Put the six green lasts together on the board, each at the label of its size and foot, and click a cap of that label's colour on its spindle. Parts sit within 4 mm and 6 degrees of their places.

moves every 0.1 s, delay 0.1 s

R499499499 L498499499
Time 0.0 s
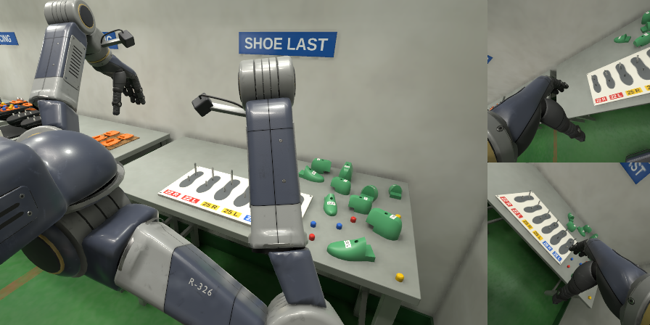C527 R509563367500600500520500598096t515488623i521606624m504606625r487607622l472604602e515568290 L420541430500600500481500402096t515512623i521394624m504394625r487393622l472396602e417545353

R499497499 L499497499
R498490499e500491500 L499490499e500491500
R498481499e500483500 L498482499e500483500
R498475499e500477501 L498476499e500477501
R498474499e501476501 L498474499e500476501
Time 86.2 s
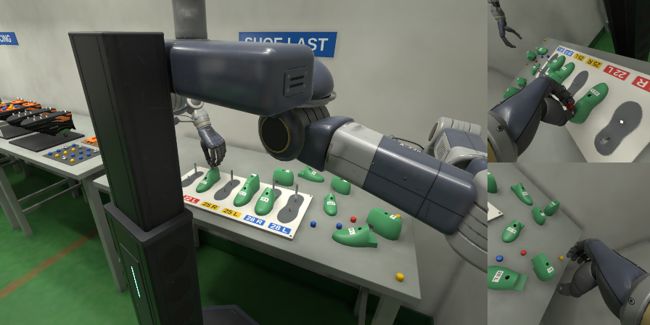C527 R610594399500600500537500593061t515509624i521585625m504584625r487585622l472587609e569540304 L468610477500600500432500574008t515464624i521443625m504439626r487446621l473444610e382559469

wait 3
L500501499
hold
L500503500
L499504500
L499505499
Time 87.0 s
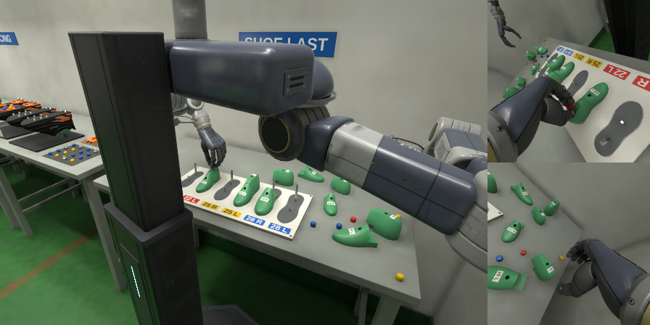C527 R610594399500600500537500593061t515509624i521585625m504584625r487585622l472587609e569540304 L468611477500600500432500574008t515464624i521443625m504439625r487446621l473444610e383559469

L499504499
hold
L500501500
hold
hold
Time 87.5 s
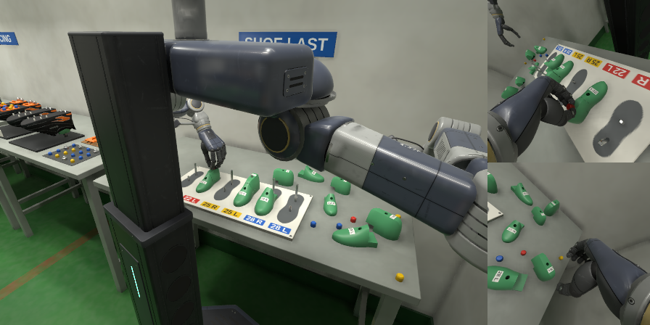C527 R610594399500600500537500593061t515509624i521585625m504584625r487585622l472587609e569540304 L468612477500600500432500573008t515464624i521443625m504440625r487446621l473444610e383560469

L500500499t500492498i499504499m500505498
Lt500497499i500501499m500502499
Lt500501500i500499500m500499500r500499500l500499500
L499498499t500502500i500498500m500497500r500497500l500497500
L499495499t500503500i500497500m500496500r500496500l500496500
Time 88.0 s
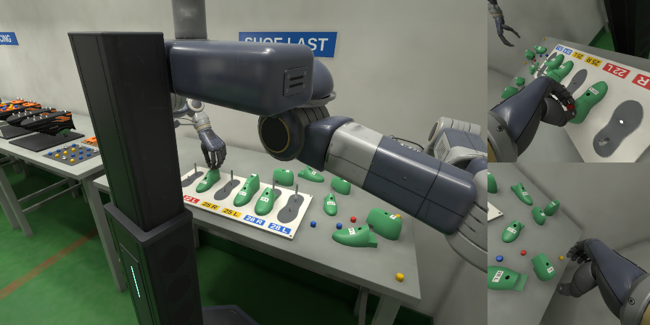C527 R610594399500600500537500593061t515509624i521585625m504584625r487585622l472587609e569540304 L468613477500600500432500574010t515466624i522442625m504439625r487446621l473444610e383560469

L499493499t500503500i500495500m500495500r500495500l500495500
L500491499t500505500i500493500r500490500l500493500
L502490497r500491500l500492500
L507492494t500503500l500493500
L510496492
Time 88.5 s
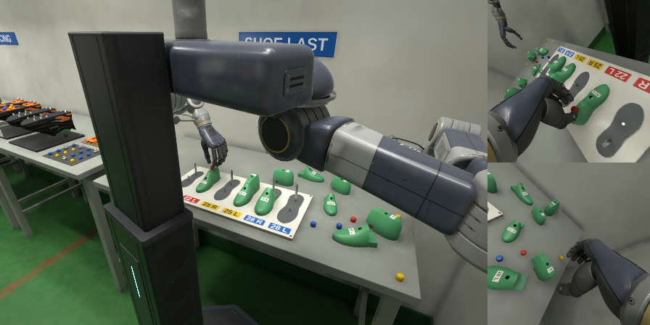C527 R610594399500600500537500593061t515509624i521585625m504584625r487585622l472587609e569540304 L469608476500600500432500573023t515472624i521434625m504434625r487434621l473434610e383559469

L509500492t500501500
L506502494i500499500
L503505497e502500503
L500507499
L499508500
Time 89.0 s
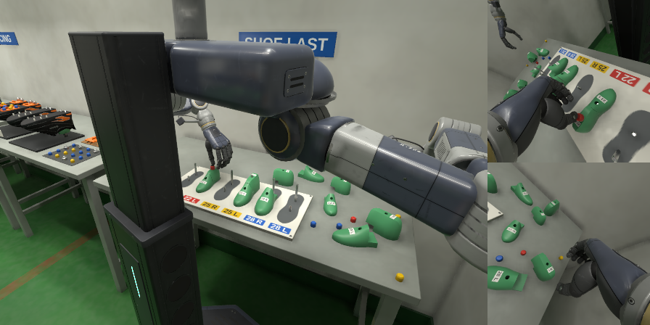C527 R610594399500600500537500593061t515509624i521585625m504584625r487585622l472587609e569540304 L473609473500600500432500574024t515472624i521433625m504433625r487433621l473431610e385560472

L499508500
Lt499502501
L499508501499500500500
hold
hold
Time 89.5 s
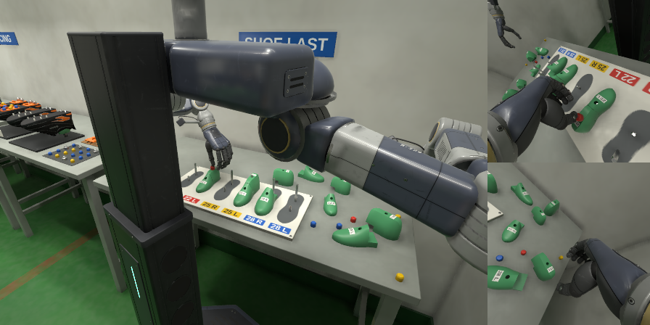C527 R610594399500600500537500593061t515509624i521585625m504584625r487585622l472587609e569540304 L473610473499600501432499573024t515472624i521433625m504433625r487433621l473431610e385560473

L498496500t499502502
L502485501499498499500t499508502i500495501m500494500r500494500l500494500
L519479502499490499500t500515500i500487500m500486500r500488500l500486500
L537480503499482499500t501518499i500482500m500483500r500485501l500484500e517497522
L548487505500475499500m500486500r500486500e523496527
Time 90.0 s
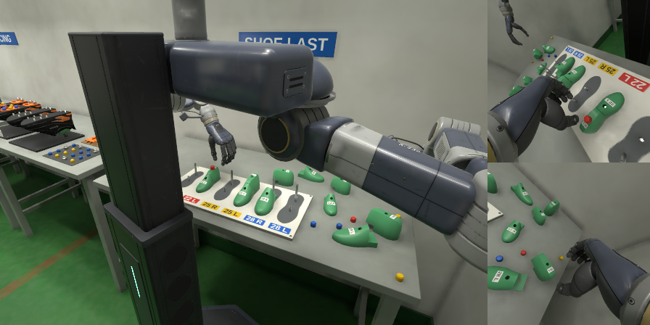C527 R610594399500600500537500593061t515509624i521585625m504584625r487585622l472587609e569540304 L479604474499600500425500566044t515483625i521425626m504424626r487425622l473421610e386559475

L552495506501472500500r500491500
L553498506500470500500l500497500
L554499506500470499500l500497500
L554499506501470499500
L554499505501470499500
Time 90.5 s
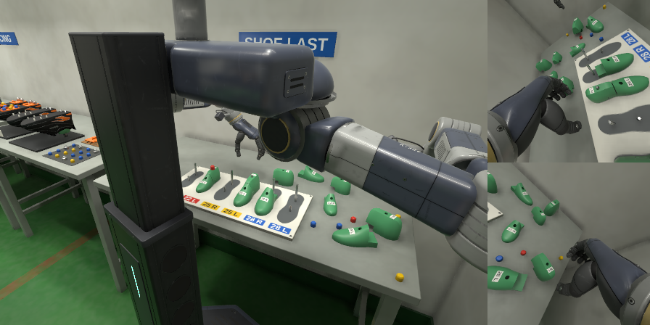C527 R610594399500600500537500593061t515509624i521585625m504584625r487585622l472587609e569540304 L507601479499600499402499519064t515493624i521414625m504414625r487413622l472411609e403558492

L555499505501470498500
L555499506501470498500
L554500506501469499500
L554500506501469500500e571503503
L554500507501470500500e571498497
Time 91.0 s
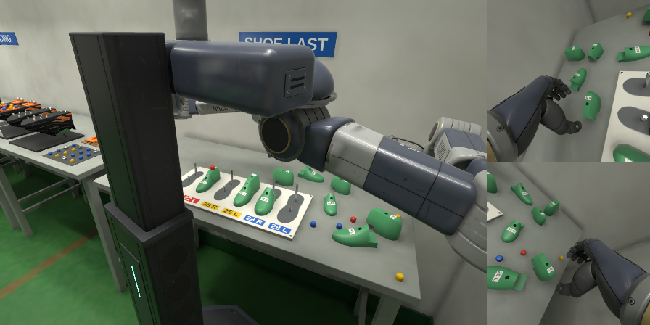C527 R610594399500600500537500593061t515509624i521585625m504584625r487585622l472587609e569540304 L537601482500600499407499463064t515493624i521414625m504414625r487413622l473412610e436561502

L554500507501470499500e570497489
L553504507501470499500e568497482
L549509506501472499500e562497477
L537514505501480499500
L523516504501490500500
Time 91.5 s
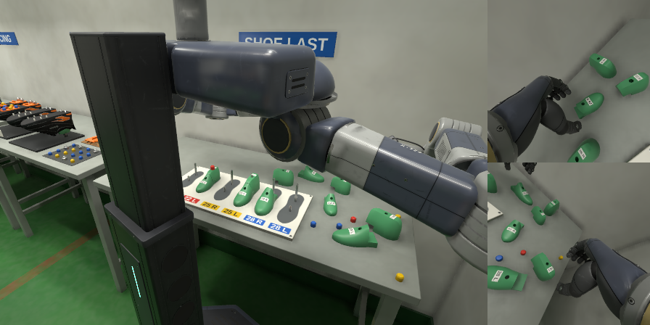C527 R610594399500600500537500593061t515509624i521585625m504584625r487585622l472587609e569541304 L564604486500600499435499424064t515493624i521414625m504414625r487413622l473412610e473560496

L510514503501496500500
L503510501
L500505500
L499502500
hold
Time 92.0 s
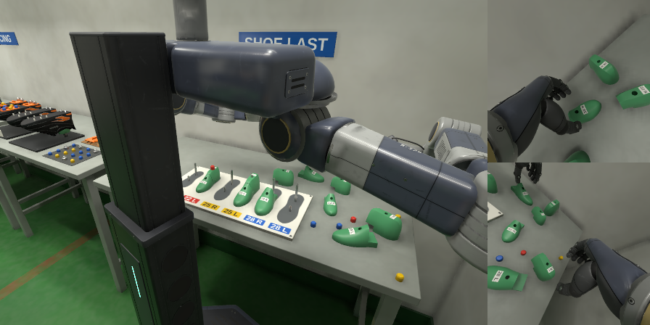C527 R610594399500600500537500593061t515509624i521585625m504584625r487585622l472587609e569540304 L571610487500600500443500418064t515493624i521414625m504414625r487413622l473412610e480562492

hold
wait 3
L498498500
hold
L498499501
hold
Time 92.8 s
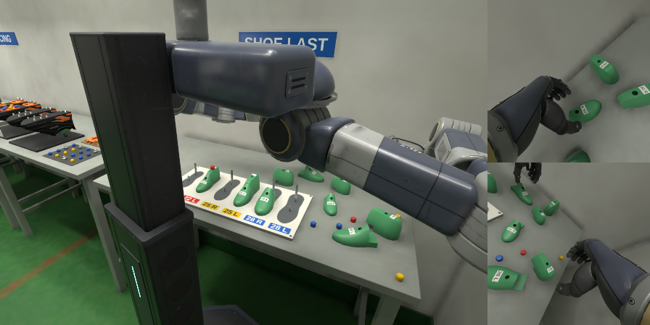C527 R610594399500600500537500593061t515509624i521585625m504584625r487585622l472587609e569540304 L571610487500600500443500418064t515493624i521414625m504414625r487413622l473412610e480562492

hold
L498505500
L497512501
L496519501
L496524501e497509497
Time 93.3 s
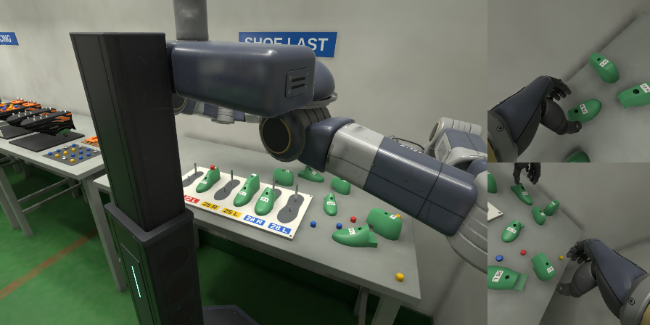C527 R610594399500600500537500593061t515509624i521585625m504584625r487585622l472587609e569540304 L570613488500600500443500418064t515493624i521414625m504414625r487413622l473412610e479563491

L497525501e498508497
L498523501t500495500i500505500m500504500r500504500l500501500e499508496
L499519500t500487500i500512500m500512500r500512500l500509500
L499514499i500512500m500512500r500512500
L499508499t500489500i500511500m500512500r500512500
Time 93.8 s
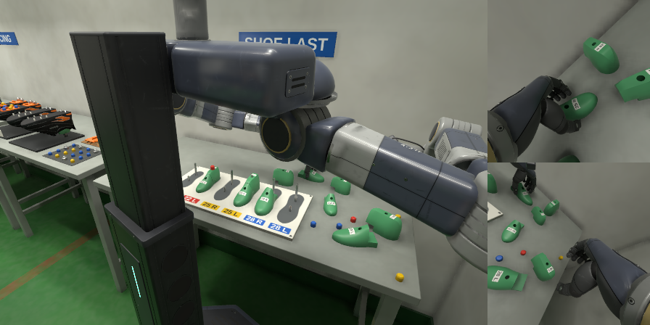C527 R610594399500600500537500593061t515509624i521585625m504584625r487585622l472587609e569540304 L569625488500600500443500418055t515488624i521419625m504418626r487418622l473416611e478568490

L499504500t500502500i499500500m500506500r500505500l499506499
L498503500499500500500t500494499i499504499m500502499r500505500l500507499
Lt502476495i499511498m500504498
Lt503460488i500519495m500508497r500505499
Lt504457485i500522494m500510497r501507498
